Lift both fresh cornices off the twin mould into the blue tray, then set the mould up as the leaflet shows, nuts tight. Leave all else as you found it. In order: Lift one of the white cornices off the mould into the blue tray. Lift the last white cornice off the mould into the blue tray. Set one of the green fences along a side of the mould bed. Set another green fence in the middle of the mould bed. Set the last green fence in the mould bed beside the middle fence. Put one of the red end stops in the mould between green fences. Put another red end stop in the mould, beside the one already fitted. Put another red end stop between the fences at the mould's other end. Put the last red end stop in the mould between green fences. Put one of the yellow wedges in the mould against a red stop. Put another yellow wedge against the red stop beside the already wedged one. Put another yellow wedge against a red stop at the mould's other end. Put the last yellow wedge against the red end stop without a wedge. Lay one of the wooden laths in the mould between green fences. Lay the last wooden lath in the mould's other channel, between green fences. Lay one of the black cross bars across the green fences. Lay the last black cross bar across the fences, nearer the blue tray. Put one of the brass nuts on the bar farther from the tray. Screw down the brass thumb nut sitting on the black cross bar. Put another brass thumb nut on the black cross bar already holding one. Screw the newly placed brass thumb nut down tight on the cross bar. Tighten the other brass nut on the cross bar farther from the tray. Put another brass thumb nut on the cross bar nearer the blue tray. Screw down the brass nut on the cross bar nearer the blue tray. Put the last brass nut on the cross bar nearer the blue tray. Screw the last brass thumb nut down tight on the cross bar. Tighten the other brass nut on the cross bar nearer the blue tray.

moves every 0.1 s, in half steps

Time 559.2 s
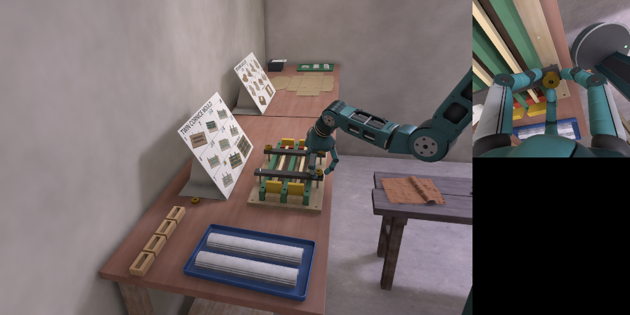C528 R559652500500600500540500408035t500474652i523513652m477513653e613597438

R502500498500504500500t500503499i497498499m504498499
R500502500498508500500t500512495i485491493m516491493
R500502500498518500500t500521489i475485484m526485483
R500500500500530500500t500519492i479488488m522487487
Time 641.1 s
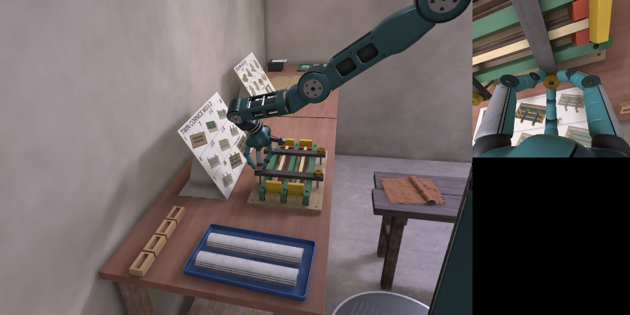C528 R509653515500600500412500453022t500481652i517510652m483510652e551570484

hold
R502498499500498500500t500516492i479488488m521488488
R502498499500496500500t500501499i498499499m502499499
R502500499500492500500t500499500i501500500m499500500
R502500499500486500500t500499500i501501500m499501500
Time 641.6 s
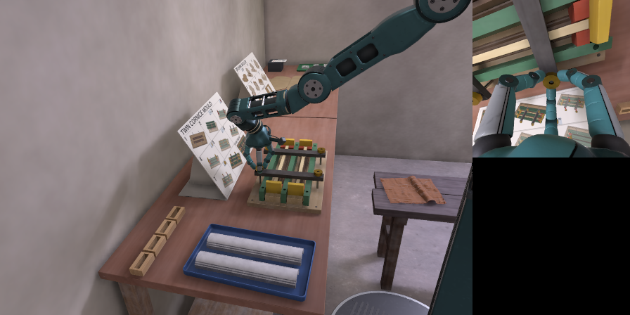C528 R509653515500600500412500452025t500479652i518510652m481511652e551571484

R502500499500466500500t500498500i501501500m499501500
R500500500500432500500t500498500i502501500
R499500498500404500500t500496500i503502499m498501499
R502500499500392500500t500497500
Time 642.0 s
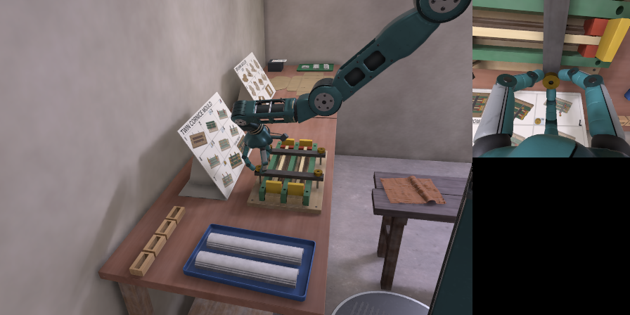C528 R509653515500600499440500420030t500477652i520512652m480512652e559581479

R503500500501392502500i502501500m498501500
R503500500501392502500t500499500i502501500m498501500
R501500502500392500500i502501501
R501500502500392500500t500499501
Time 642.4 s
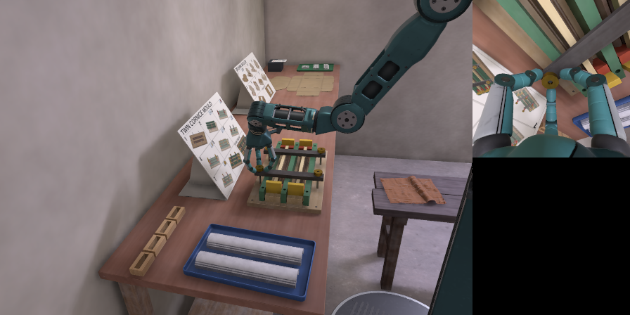C528 R510653514500600500504500400034t500475652i522513652m478513652e573592474

R501500502501414502500
R500500500501452502500t500499500
Rm499500501
hold
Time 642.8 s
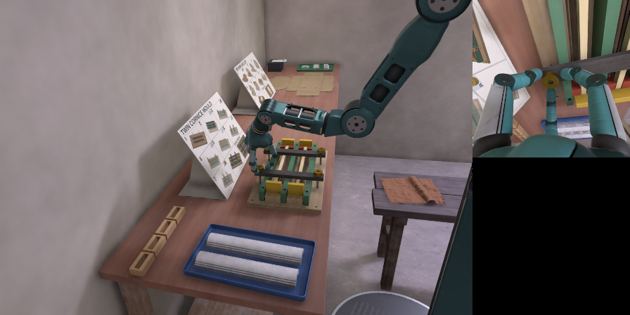C528 R509653515500600500552500414036t500474652i523513652m477513652e579595474

hold
R501500502500502500500t500505500i496498500m504498500
Rt500510500i491495500m509495500
R500500500500504500500t500503499i495497498m506497498
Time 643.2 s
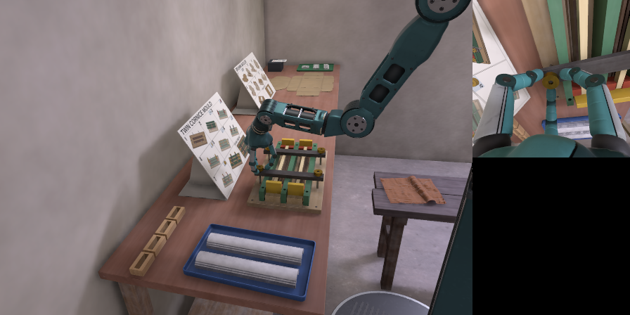C528 R509653515500600500551500414033t500476652i522513652m478513653e579595474

R500500500500508500500t500512495i484491492m517490491
R502500499500518500500t500522488i474485482m529483480
R500500500500528500500t500529483i468481475m534480473
R500498500499550498500t500522488i475485483m528484481
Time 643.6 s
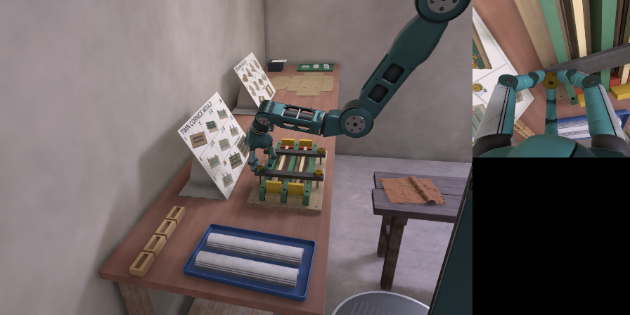C528 R509653515500600500543500410023t500480651i516509651m483510651e578594474

R502498499499570498500t500518490i478487486m523486485
R502498499500580500500
R502498499500580500500
R502498499500582500500
